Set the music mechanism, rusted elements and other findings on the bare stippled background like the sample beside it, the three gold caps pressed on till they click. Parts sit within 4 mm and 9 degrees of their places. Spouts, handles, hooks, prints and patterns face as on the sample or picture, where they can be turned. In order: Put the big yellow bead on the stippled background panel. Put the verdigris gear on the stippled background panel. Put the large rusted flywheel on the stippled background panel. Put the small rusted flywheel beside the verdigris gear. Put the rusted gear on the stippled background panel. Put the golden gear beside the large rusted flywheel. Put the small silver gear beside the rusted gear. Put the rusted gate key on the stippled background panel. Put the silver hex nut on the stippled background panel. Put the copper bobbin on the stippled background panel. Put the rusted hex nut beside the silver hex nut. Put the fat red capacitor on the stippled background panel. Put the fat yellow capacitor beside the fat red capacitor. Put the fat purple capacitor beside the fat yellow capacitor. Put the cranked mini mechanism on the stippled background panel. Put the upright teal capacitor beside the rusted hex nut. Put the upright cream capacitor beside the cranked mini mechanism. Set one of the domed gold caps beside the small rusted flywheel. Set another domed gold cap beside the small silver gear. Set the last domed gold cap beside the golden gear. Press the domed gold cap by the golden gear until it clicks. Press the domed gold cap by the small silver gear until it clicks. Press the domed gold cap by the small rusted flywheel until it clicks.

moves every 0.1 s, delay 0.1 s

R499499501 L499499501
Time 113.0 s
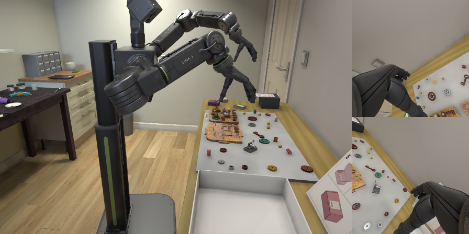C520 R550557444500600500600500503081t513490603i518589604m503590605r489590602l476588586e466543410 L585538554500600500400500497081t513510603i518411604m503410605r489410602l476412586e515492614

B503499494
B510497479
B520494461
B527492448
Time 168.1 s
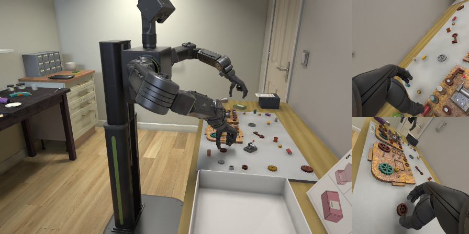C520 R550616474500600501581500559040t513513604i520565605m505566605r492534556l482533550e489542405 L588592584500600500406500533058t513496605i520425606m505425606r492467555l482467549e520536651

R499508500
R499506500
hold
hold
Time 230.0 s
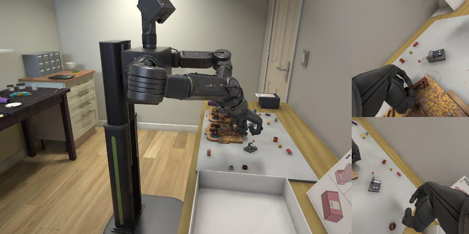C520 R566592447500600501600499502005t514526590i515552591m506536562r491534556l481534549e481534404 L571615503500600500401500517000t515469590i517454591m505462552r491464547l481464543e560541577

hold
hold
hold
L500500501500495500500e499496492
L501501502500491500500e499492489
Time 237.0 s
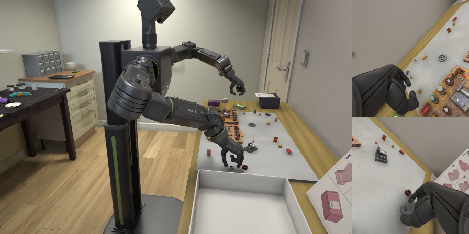C520 R551617439500600501599500485018t513518604i513560605m506536562r492534556l482533550e470543402 L588592584500600500405500532006t515474590i515447591m505464562r491466555l481466549e520535651

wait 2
Ri500501501
hold
Rt500501501
Rt500502500i500498500
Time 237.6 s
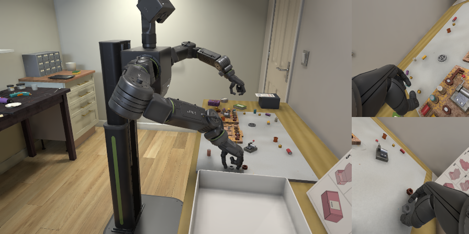C520 R551618439501600501599499485018t513518605i512560605m506536562r492534556l482533550e471543402 L588592584500600500405500532006t515474590i515447591m505464562r491466555l481466549e520534651

Rt500505500i500495500
Rt500505500i500494500
Rt500505500
Rt500505500i501493500
Rt500504500i501492500
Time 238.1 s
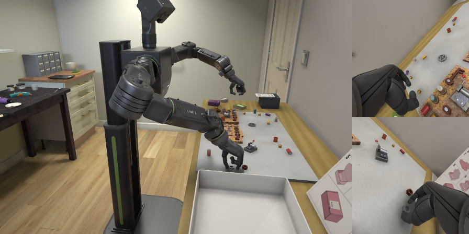C520 R551618439501600501599499486012t513522605i512558606m506536562r492534556l482533550e471543402 L588592584500600500405500532006t515474590i515447591m505464562r491466555l481466549e520534651

Rt500504500i501491499
Rt500504500i502489499
Rt500505500i502488499
Rt500505500i502487499
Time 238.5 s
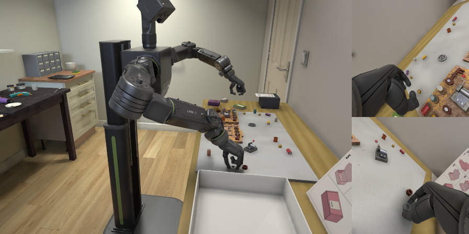C520 R551618439501600501599499486007t513527605i512556607m506536562r492534556l482533550e471543402 L588592584500600500405500532006t515474590i515447591m505464562r491466555l481466549e520534651

Rt500502499i502489497
Rt500506497i502484495m500500499r500500499l500500499
Rt501512496i502483494m500500497r500500497l501500498
Ri503485494
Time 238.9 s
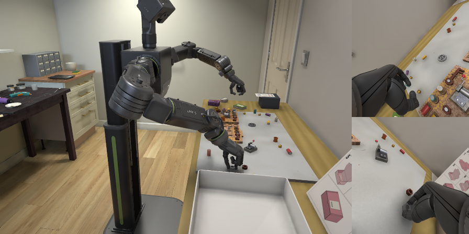C520 R551618439501600501599499486006t512525605i513550607m506536561r492534555l482533550e471543402 L588592584500600500405500532006t515474590i515447591m505464562r491466555l481466549e520535651

R498501500t502515496i502487495m500500497l501500498
R498497500m500500497r500500498l501500498
R499492502500499501500r500500498
R500484508500496501500m500500497r500500498l500500498
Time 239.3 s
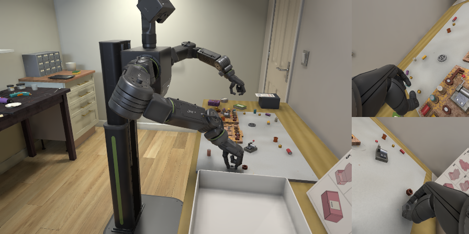C520 R551618439501600501599499486005t513526605i513552607m506536558r492534552l483533547e470543402 L588592584500600500405500532006t515474590i515447591m505464562r491466555l481466549e520535651

R503479517500493500500
R505478530500491500500m500500497r500500498l500500498
R508479542500490500500
R510482552500490500500
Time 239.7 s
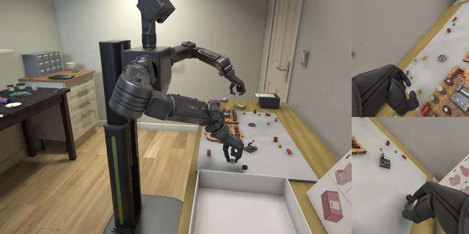C520 R552612444500600501600500492005t513526605i513551607m506537555r492534550l482533545e471542402 L588592584500600500405500532006t515474590i515447591m505464562r491466555l481466549e520535651

R510486558500491500500m500501499r500501498l500501499
R509489562500492500500
R508491564500492500500
R507493564500492500500
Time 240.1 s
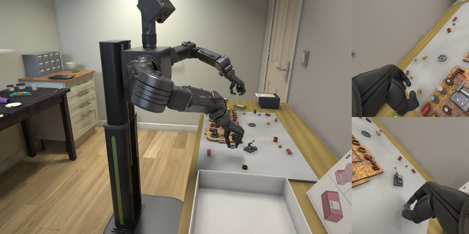C520 R556607465500600500600500504006t513526605i513551607m506538553r492534548l482534544e492539407 L588592584500600500405500532006t515474590i515447591m505464562r491466555l481466549e520534651

R505494564500492500500
R503496564501493500500r499501499l500501499
R502498564501493499500
R500500564501493499500
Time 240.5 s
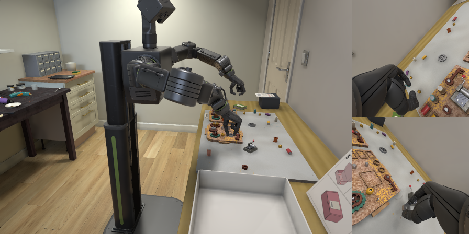C520 R559605487499600500599501513006t513526605i513551607m506538553r492535547l482534543e512540417 L588592584500600500405500532006t515474590i515447591m505464562r491466555l481466549e520535651

R499501564501492499500e549505546
R498503562501491500500e544504547
R497505559500491500500e539504548
R496508552500491500500
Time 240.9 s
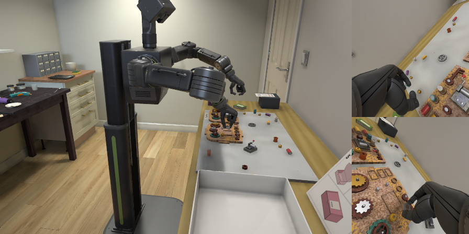C520 R559606509500600500598500522006t513526605i513551607m506538553r491535547l482535543e528541432 L588592584500600500405500532006t515474590i515447591m505464562r491466555l481466549e520535651

R496510543500491500500
R497512531501491500500
R498512520501492500500
R498509509
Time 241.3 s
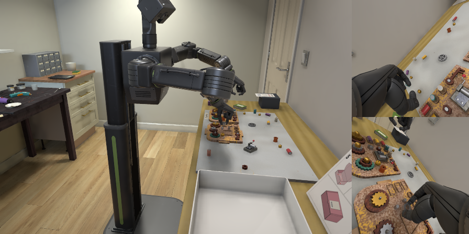C520 R558609523499600500595501532006t513526605i513551607m506538553r491535547l482535543e534545442 L588592585500600499405500532006t515474590i515447591m505464562r491466555l481466549e520535651

R498505503
hold
hold
hold
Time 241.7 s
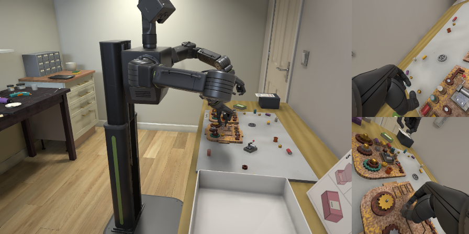C520 R558611525499600500594500535006t513526605i513551607m506538553r491535547l482535543e535546443 L588592584500600499405500532006t515474590i515447591m505464562r491466555l481466549e520535651

R499499499
hold
hold
R499499498
Rt502515495r500501500
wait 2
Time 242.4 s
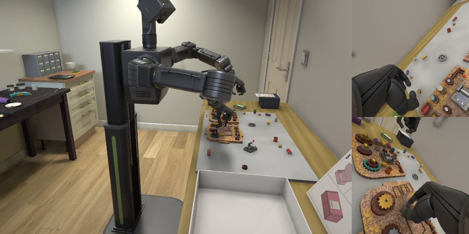C520 R558611524499600500594500535006t513527605i513552607m506538553r491536547l482535543e535546443 L588592584500600499405500532006t515474590i515447591m505464562r491466555l481466549e520535651

hold
R498500499
R498501499500499499500
R498502499
R498503499
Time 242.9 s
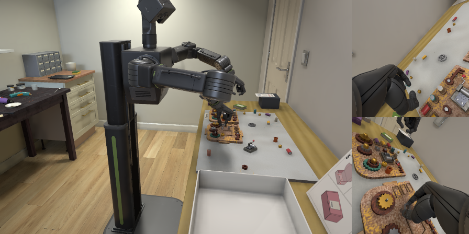C520 R558611524500600500594500535005t513527605i513552607m506538553r491536547l482535543e534546443 L588592584500600499405500532006t515474590i515447591m505464562r491466555l481466549e520535651

R498503499
R499503499
R499504499
R499506500
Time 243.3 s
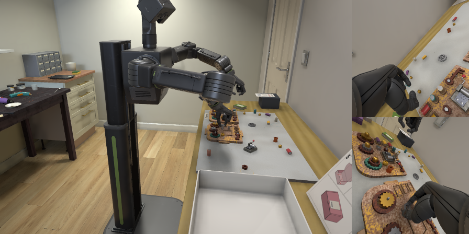C520 R558613524500600500593500536005t513527605i513552607m506538553r491536547l482535543e534547443 L588592584500600499405500532006t515474590i515447591m505464562r491466555l481466549e520535651

R499508500
R499507500
R499505499
hold
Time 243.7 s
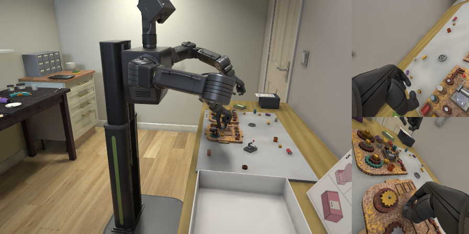C520 R558615524500600500593500536006t513527605i513552607m506538553r491536547l482535543e534549443 L588592584500600499405500532006t515474590i515447591m505464562r491466555l481466549e520535651

hold
Rt501511497i502489497
R499502499t500504499i500496499
Rt500499500i500501500e501497501
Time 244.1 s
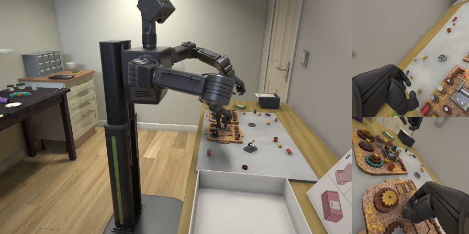C520 R558615524501600500593499536006t513526605i513552607m506538553r491536547l482535543e534549443 L588592584500600499405500532006t515474590i515447591m505464562r491466555l481466549e520535651

R499501499t500499500i500502500
R499495499t500499500
R501487498t500499500i499503500
R511479493t500495499i499507499m500500501r500499501l500500501
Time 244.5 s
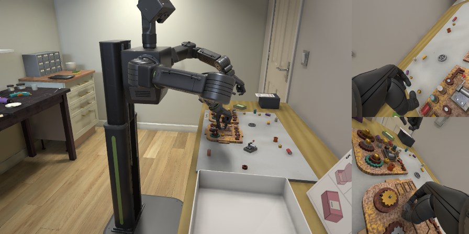C520 R558615524500600500593500536009t513524605i513554607m506538553r491536547l482535543e535548443 L588592584500600499405500532006t515474590i515447591m505464562r491466555l481466549e520535651

R522476487t500491500i500510499m500499504r500499504l501498502
R535480479t500494500i500507499m500499503r500499503l500498504
R545485473t499498500m500499506r500499505l500499503e491482485
R551491469i500499500m499500505r500499504
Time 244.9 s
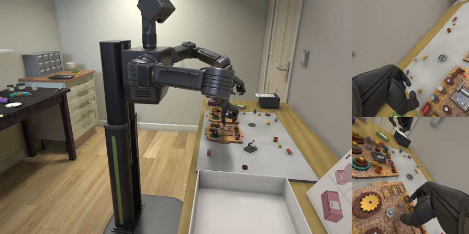C520 R568607519500600500593500536020t513517605i512562606m506536557r492534551l482533546e532541438 L588592584500600499405500532006t515474590i515447591m505464562r491466555l481466549e520534651

R554495468t500501500i500499500m499500505r500499504l501500501
R554498468r500500502l501500501
R554500468l500500501
R553503469r500500501l500500501e502499503 Le501499499
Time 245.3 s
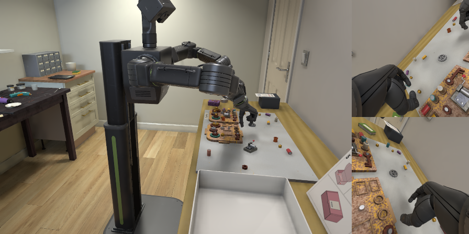C520 R587606508500600500593500536019t513518605i512562606m505536562r492534555l482533548e530539436 L588592584500600499405500532006t515474590i515447591m505464562r491466555l481466549e520534651

R552505469l500500501e506500509
R550506470l500500501
R547506472l500500501
R539508477l500500501
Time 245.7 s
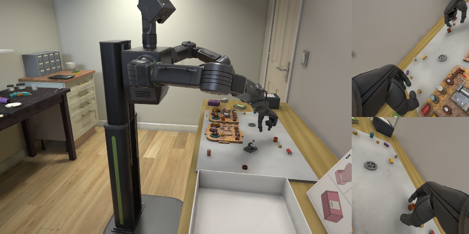C520 R604608497499600500593500536019t513518605i512562606m505536562r492534556l482533549e532539438 L588592584500600499405500532006t515474590i515447591m505464562r491466555l481466549e520534651

R529509483
R517506490
hold
Rl501500501
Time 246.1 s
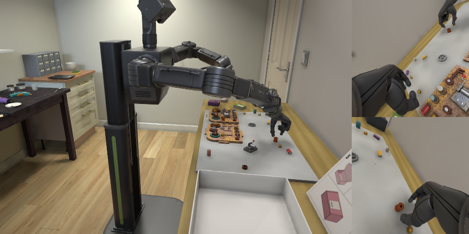C520 R612611493500600500593500536019t513518605i512562606m505536562r492534556l482533549e534542441 L588592584500600499405500532006t515474590i515447591m505464562r491466555l481466549e520534651

hold
R498500499
R499500500
R499501502
R499502506
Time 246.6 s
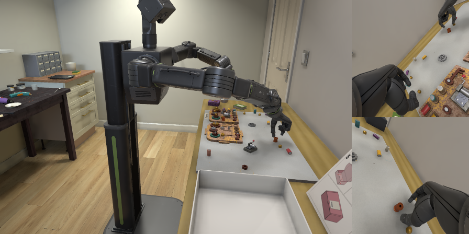C520 R613611493500600500593500536019t513518605i512562606m505536562r492534556l482533550e534543441 L588592584500600499405500532006t515474590i515447591m505464562r491466555l481466549e520534651

R499505507
R499508507
R499510504
R499512502
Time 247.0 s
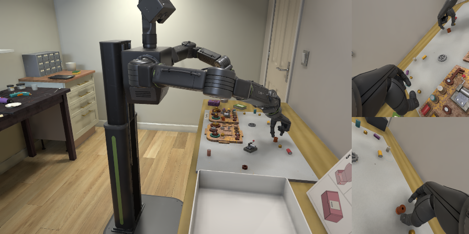C520 R613613495500600500593500536019t513518605i512562606m505536562r492534556l482533550e535544443 L588592584500600499405500532006t515474590i515447591m505464562r491466555l481466549e520534651

R499511500
R499509499
R498507499
R498506499
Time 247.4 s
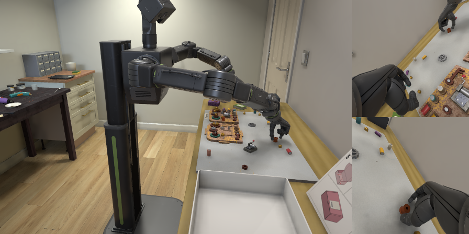C520 R613617495500600500593500536019t513518605i512562606m505536562r492534556l482533550e535546444 L588592584500600499405500532006t515474590i515447591m505464562r491466555l481466549e520534651

Re501499503
Le502501499
R499499500
hold
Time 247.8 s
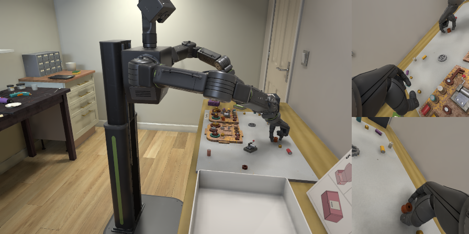C520 R613618495500600500593500536019t513518605i512562606m505536562r492534556l482533550e535546444 L588592584500600499405500532006t515474590i515447591m505464562r491466555l481466549e520533651

hold
Rt500503500i500496500
Rt500506500i500494500
Ri500494500
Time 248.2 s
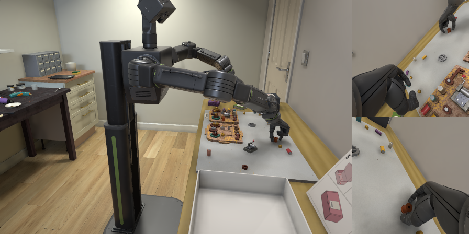C520 R613618496500600500593500536015t513520605i513559606m505536562r492534556l482533550e535546444 L588592584500600499405500532006t515474590i515447591m505464562r491466555l481466549e519534651

Rt500505500i500493500
Rt500505500i501493500
Rt500505500i501493500
Rt500501499i500497499
